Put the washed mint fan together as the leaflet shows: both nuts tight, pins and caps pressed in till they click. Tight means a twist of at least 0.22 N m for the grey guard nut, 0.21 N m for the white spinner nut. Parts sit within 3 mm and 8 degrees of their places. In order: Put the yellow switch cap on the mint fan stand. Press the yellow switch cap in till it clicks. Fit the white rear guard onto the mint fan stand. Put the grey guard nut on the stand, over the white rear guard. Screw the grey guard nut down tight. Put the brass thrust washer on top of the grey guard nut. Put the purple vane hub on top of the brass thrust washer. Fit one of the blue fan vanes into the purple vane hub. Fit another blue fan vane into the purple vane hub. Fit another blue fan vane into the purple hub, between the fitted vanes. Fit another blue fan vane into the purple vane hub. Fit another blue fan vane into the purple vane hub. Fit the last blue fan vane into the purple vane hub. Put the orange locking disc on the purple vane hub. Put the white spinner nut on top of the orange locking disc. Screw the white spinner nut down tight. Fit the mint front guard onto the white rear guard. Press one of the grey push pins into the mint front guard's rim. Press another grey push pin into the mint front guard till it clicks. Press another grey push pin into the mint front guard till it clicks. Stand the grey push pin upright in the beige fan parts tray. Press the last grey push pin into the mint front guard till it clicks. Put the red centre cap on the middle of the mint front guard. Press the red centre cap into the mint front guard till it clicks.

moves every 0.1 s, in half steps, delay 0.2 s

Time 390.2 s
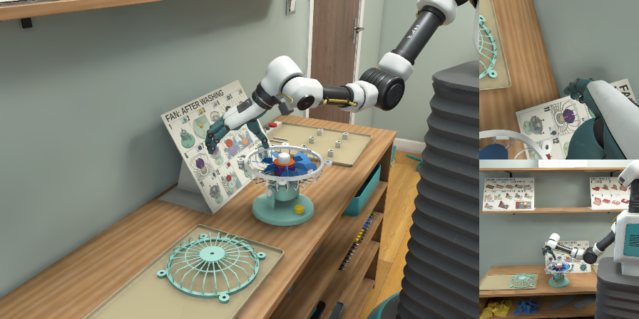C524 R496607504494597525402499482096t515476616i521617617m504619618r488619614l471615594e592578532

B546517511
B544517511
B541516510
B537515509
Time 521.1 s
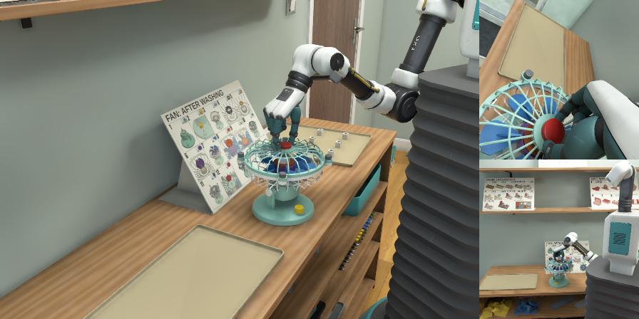C524 R528605513500600500423500436018t517523624i515568625m507545563r490543555l478542551e613592552

hold
R502498498
Rt499508498i501491498
Rt500503500i501497500
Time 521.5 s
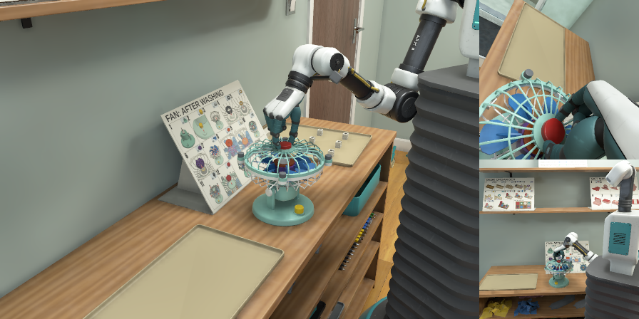C524 R528605513500600500423500436018t516523624i515568625m507545563r490543555l478542551e613592552

Rt500499500i500501500
Rt501497500i500503500
Rt501495500i500505500
Rt500495500i500506500m500499505r500498504l500498504
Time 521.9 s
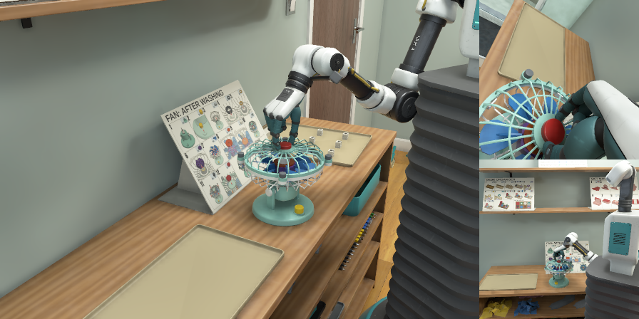C524 R528605513500600500423500436022t516521624i515570626m507545563r490543555l478542551e613592552

Rt499498500m500498507l500499503
Ri500502500m500499507r500498507l501498506
R502496498t499501500m500500506r500499504l500500503
R502490498l500500503
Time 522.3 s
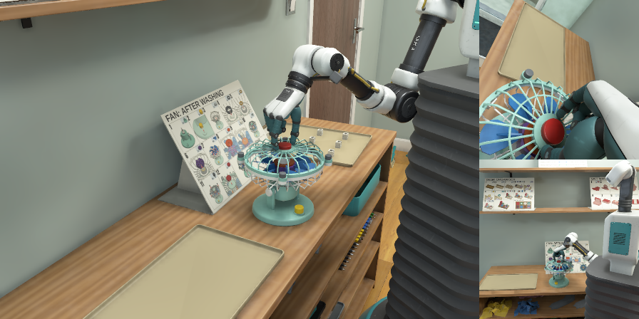C524 R528605513500600500423500436027t516517624i515576626m507543570r490541560l478540555e613592552

R502484498r500500502l500500502
R502480498
R502482500m499500501r500500502
R502488500r500500502l501500501
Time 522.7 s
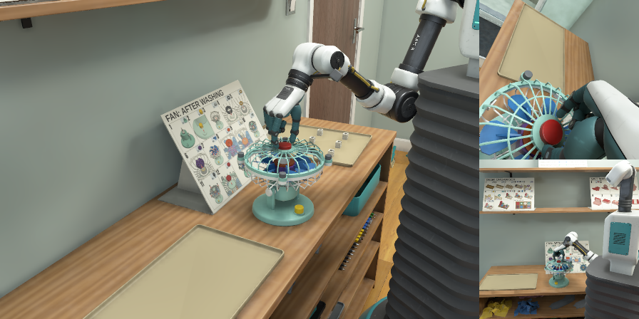C524 R528603513500600499423499436027t516518624i515576626m507543573r490541564l478540558e612592551

hold
hold
Rt500505500i500493500l500499501
Rt499512500i500487500
Ri500487500
